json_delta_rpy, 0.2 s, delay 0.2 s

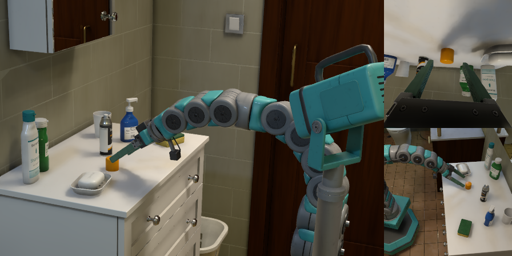R 620 83 791, 78 12 -62, -16 99 0, 67. Camera -573 1308 1402, 58 -76 -30, -78 -62 4

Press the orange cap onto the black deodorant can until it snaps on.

{"arm": {"position": {"x": 14.3, "y": 1.8, "z": -11.6}, "grip": 0.77}}
